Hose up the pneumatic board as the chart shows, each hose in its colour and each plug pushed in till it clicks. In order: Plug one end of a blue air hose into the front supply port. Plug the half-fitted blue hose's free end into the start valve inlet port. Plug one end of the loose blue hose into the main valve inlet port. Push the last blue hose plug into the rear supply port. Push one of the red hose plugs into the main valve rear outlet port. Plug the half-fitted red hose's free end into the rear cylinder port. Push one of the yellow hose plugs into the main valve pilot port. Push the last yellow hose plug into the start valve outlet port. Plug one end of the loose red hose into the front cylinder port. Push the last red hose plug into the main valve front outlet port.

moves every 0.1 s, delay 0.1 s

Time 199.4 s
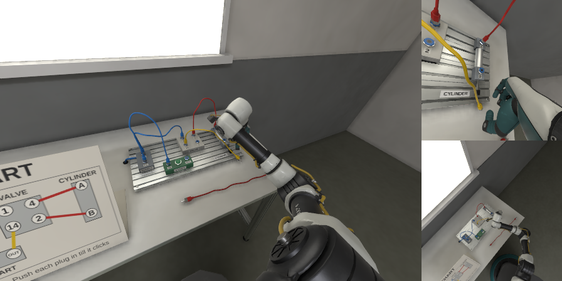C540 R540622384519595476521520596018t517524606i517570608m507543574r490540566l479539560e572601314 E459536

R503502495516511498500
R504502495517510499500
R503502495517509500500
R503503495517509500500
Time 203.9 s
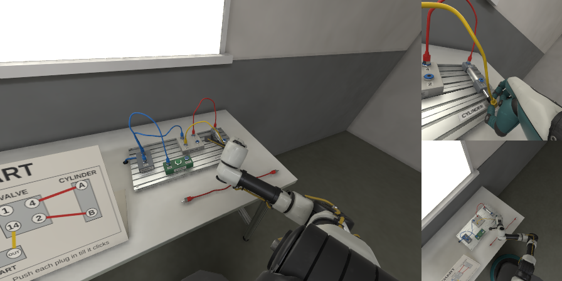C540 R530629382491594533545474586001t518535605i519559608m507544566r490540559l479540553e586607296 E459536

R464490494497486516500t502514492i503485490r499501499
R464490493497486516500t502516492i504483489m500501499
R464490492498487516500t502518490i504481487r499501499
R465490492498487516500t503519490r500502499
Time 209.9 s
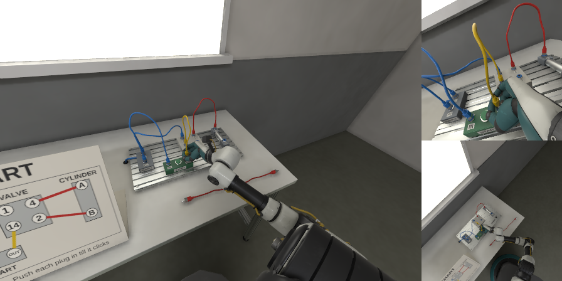C540 R479626370416554496496502600000t518541606i519550607m507545562r490543556l478542551e576618291 E459536

Rt499495500i499508501m500499508r500498505l501498505
Rm500499508r500499504l500499503
Rt499496501i499505499m500500507l500500502
Rr500500502l500500502
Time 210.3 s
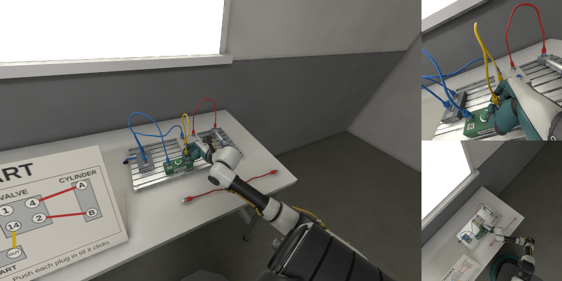C540 R479626370416554496496502600000t518537606i518558610m507544568r490541562l479539556e576618291 E459536

Rt500499500i500500498m499501507r500500502
Ri500498498m499501507r500500502l500500502
Ri500498498m499501508r500500502
R500499499t501503499i501496498m500501502r500499502
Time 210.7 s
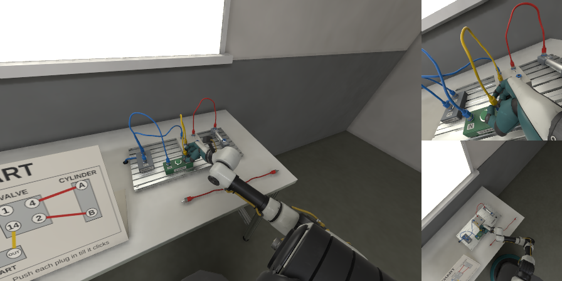C540 R479626370416554496496502600002t517535607i518561608m506543574r490541564l478539558e576618291 E459536

Rt501508496i502492496m500500498r500499499l501500498
R501499500t501514493i502488494r500500497
R501498500t501514492i502488493m500500497
Rt501511495i501491496m500500497r500500497l501500498
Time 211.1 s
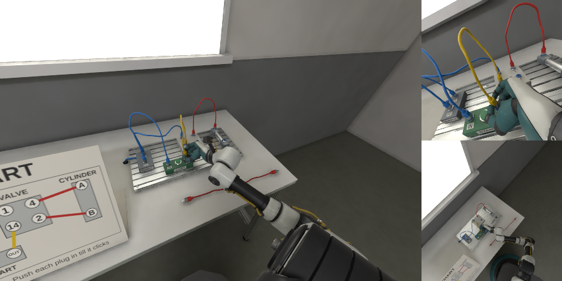C540 R479626370416553496496502600001t518536606i519559607m506543573r490540564l479539558e576618291 E459536

Rm500500497r500500497l501500498
Rt501508496m500500497l500500498
Rt500507496i501495497m500500497r500500497l500500498
Rt499504497i500498498m500500497l500500498
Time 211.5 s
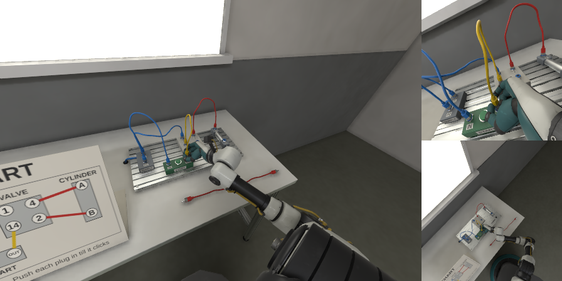C540 R479626370416553496496502600000t519539606i519556607m506544568r490540560l479539555e577617291 E459536

Rt499502498i500500499m500500497r500501497l500501498
Rt499500499i500501500m500501498
Rt499500500i500501501m500501500r499502499l500501499
Rt499500500i500501501m500500502r499501501l500501501
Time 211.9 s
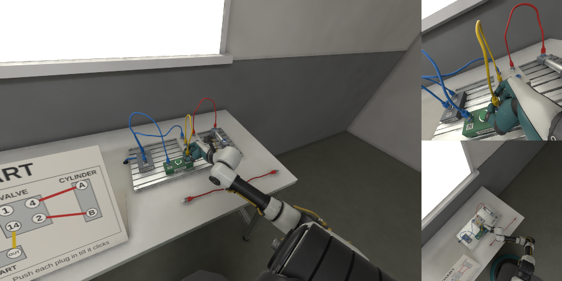C540 R479626370416553496496502600000t519538605i519557606m506544564r490541557l479540553e577617291 E459536

R500499499t499501500i500500501m500499503r500500502l500500501
Ri500499500m500499503r500500502l500500502
Rm500499503r500499502l501499502
Rt500501500m500500503r500499503l501499502
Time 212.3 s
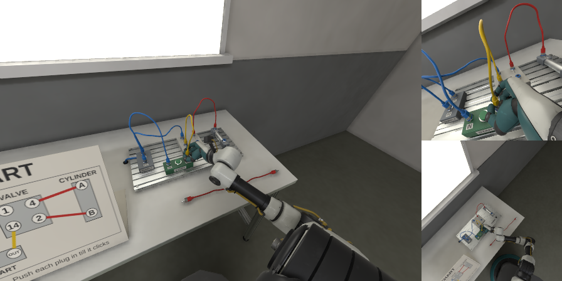C540 R480626370416553496496502600000t518537606i519558608m506544566r490542559l478541554e577617291 E459536

Ri500500499r500500502
Rt500501500i500500499m500500501r500501500l500501500
R499498498t500499500i500501500m500500499r500500498l500501499
Rt500497499i500502500r500500498
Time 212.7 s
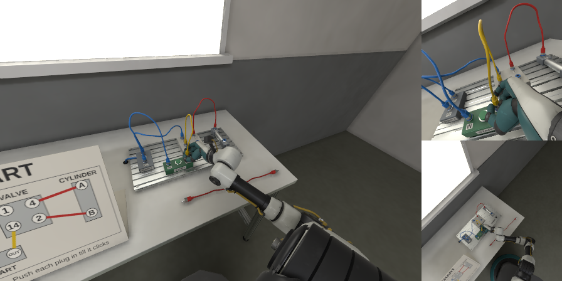C540 R480626370416554496496502600000t518537607i519558608m506544567r490541561l479540555e577617291 E459536

Rl500500499
hold
hold
hold
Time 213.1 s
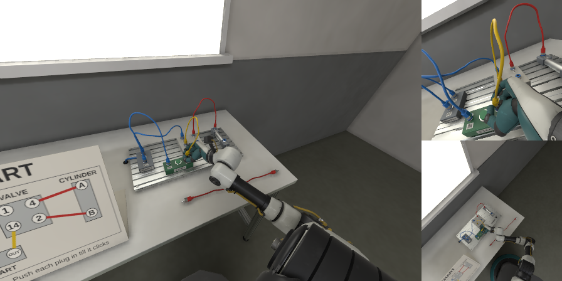C540 R479626370416554496496502600002t518534606i518560608m506544566r490541559l478541554e577617291 E459536

hold
hold
R500497499t500500501
R501496499
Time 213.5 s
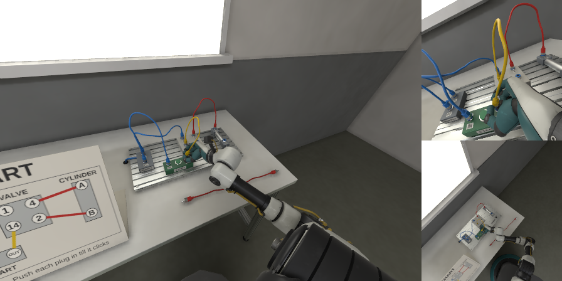C540 R479626370416553496496502600003t518534606i518560608m506544566r490541559l478540554e577617291 E459536

R501495499
R501495499t500501500
hold
hold
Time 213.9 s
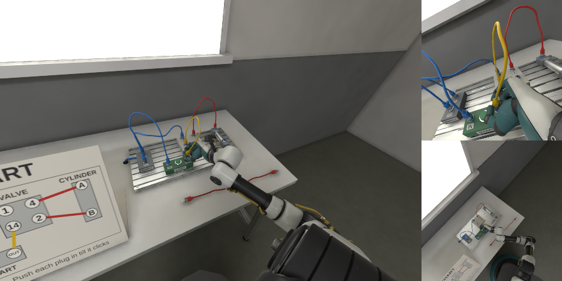C540 R480625370416554496496502600003t519534607i518560608m506544566r490541559l478540554e578616291 E459536

hold
Rt499501499i500499500m500500508r500499507l501499505
Rt499503498i500496499m500500506r500499505l501499504
Rt500504497i501495498m500500501r500500501l501500500
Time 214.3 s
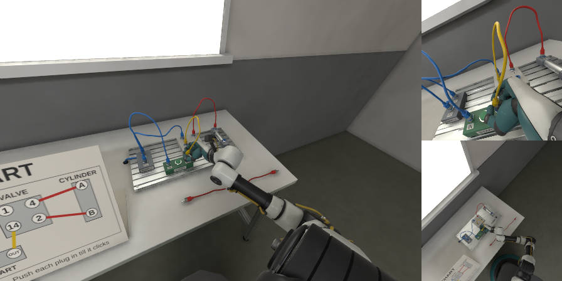C540 R480625370416553496496502600002t518535607i518560608m506543570r490540563l479540557e579616292 E459536

Rm500500497r500500497
R499498499t500504498m500500497
R499496499t500503499i500498499m500500497r500500497l500500498
R499495499500500498500i500498499m500500497l500500498
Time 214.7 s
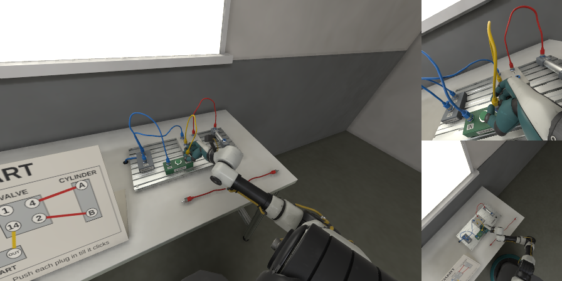C540 R480624370416553496496502600000t518536605i519558607m506544568r490540561l479540555e579616292 E459536

R500496499500500494500r500501497l500500498
R500497499500500491500t500503499m500501498l500501498
R500498499500500489500i500498499
R499498499499500489500r499501499
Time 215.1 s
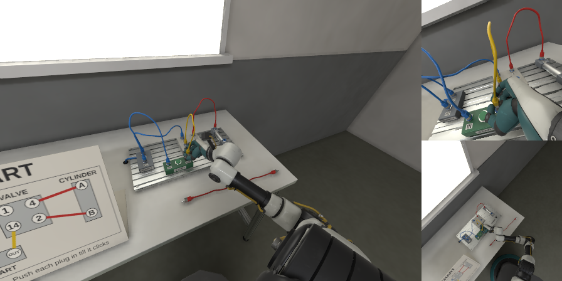C540 R480624370419559496496503600000t518536606i519558607m506544565r490541558l479540553e577616293 E459536

R499498499499500490500
R500497499500500491500
R500498499500500492500
R500498499500500493500i500498499
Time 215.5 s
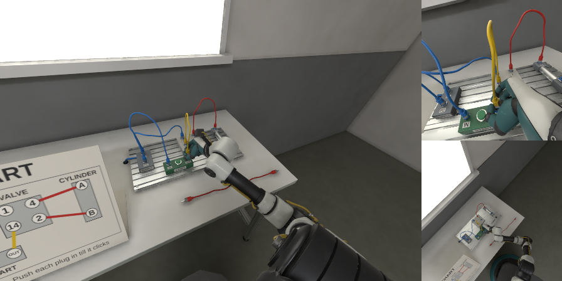C540 R481624370429571495497504600000t518537605i519557607m506545564r490542558l478541552e572618295 E459536

R499498499500500494500
hold
R499498499500500498500
R500498499
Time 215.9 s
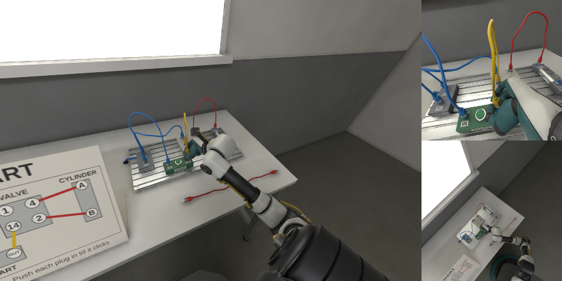C540 R481624370434575495497505600000t518537606i519557607m506545564r490542558l478541552e567620296 E459536

hold
hold
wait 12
R499500498499500502500
R498501498499500504500
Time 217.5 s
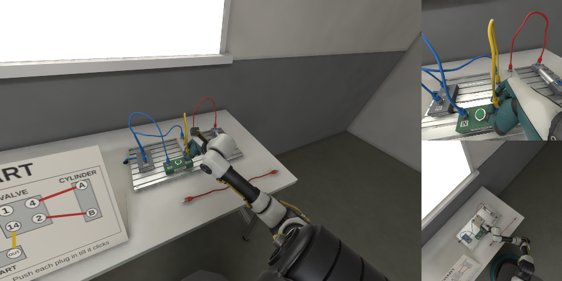C540 R481624370434575495497505600000t518537606i519557607m506545564r490542558l478541552e567620296 E459536

R497502498499500505500
R497501499499500505500
R497500499499500504500
R498500499499500503500
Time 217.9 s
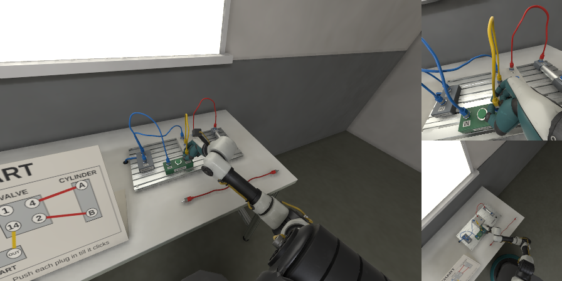C540 R480625370430571493497506600000t518537606i519557607m506545564r490542558l478541552e569620295 E459536

hold
hold
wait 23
Rt501502499
hold
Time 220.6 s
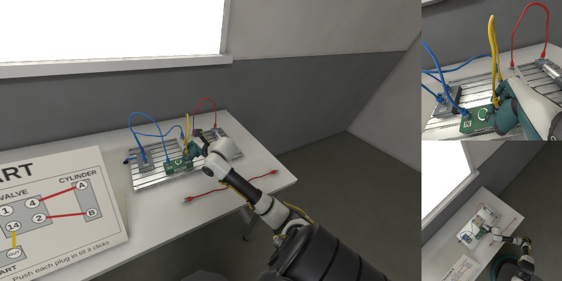C540 R479626370428569493497507600000t518537606i519557607m506545564r490542558l478541552e569620295 E459536

hold
hold
hold
hold
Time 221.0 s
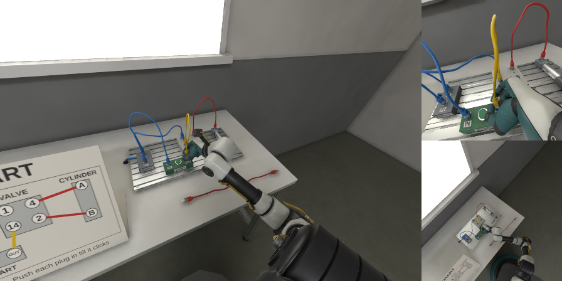C540 R479626370428569493497507600000t519537606i519557607m506545564r490542558l478541552e569620295 E459536

hold
hold
hold
R500499498
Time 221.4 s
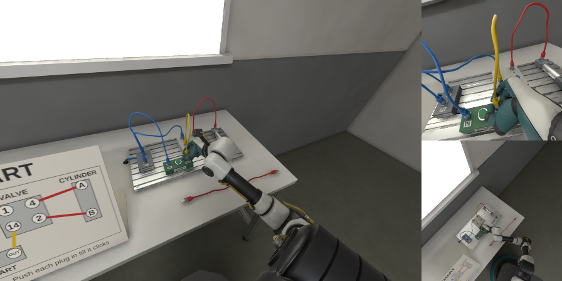C540 R479626370428569493497507600000t519537606i519557607m506545564r490542558l478541552e569620295 E459536

R500500498499500500500
R500501499
R499502499
R499502499
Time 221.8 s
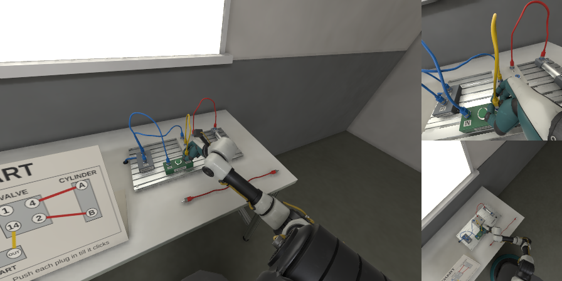C540 R480626370428569492497508600000t519537606i519557606m506545564r490542558l478541552e569620295 E459536

R499501499
R500500499i500498500
Rt499502500
hold
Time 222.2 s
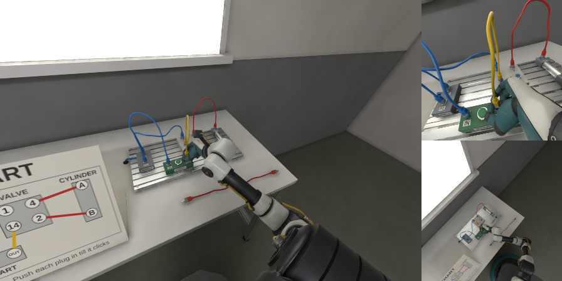C540 R479627370428569492497508600000t519537605i519556607m506545564r490542558l478541552e569621294 E459536

hold
Rm500500501
Rm500500502r500500501l500500501
Rm500499503r500500502
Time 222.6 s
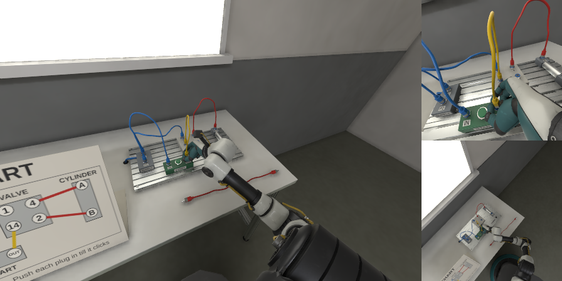C540 R479627370428569492497508600000t519538606i519556607m506545564r490542558l478541552e569620294 E459536

Rt500505498i501496498m500499503l501499502
R499499499t501511494i502491495
Rt502516490i503486491m500501500r500500499l501500500
Rt501511493i502490494m500501498r500501497l500501498
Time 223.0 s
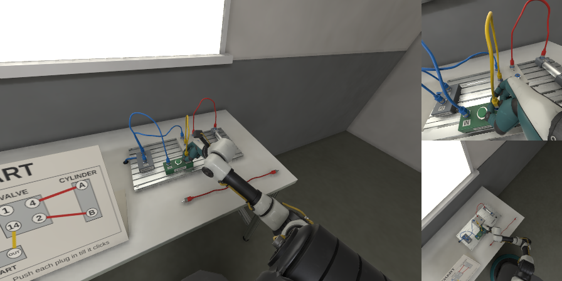C540 R479627370428569492497508600000t519539606i519555607m506544566r490542560l479540554e569621294 E459536

R499499499t499511493i501491495
R499500499t499512493i502491495l500501498
R500500499t500514492i502489494
R500501499t499511494i500492496m501500500r500501499
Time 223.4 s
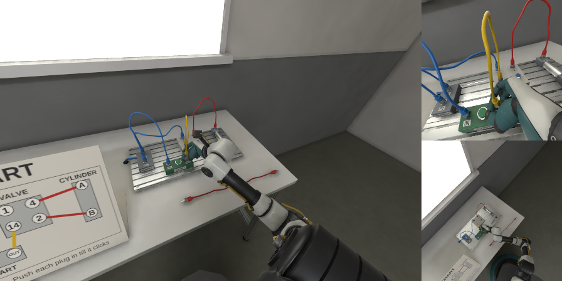C540 R479628370428569492497508600000t520541605i521552606m506545563r490542557l478541552e568621294 E459536

R500502499t500512493i502491494
Rt500514491i503489493
Rt500515490i503487492m500500501
Rt500516489i503487491
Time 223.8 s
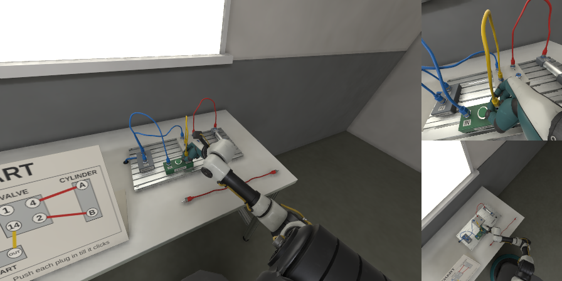C540 R479628370428569492497508600000t520542606i519551607m507545562r490543556l478542551e568621294 E459536

hold
Ri503487491
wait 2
R501500500498500503500
R501500500495500505500
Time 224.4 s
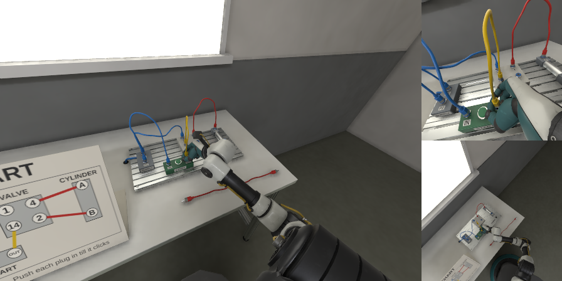C540 R479628370428569492497508600000t520542606i519551607m507545562r490543556l478542551e568621294 E459536

R501500500494500507500
R500500500494500507500
R500501500
R500502499
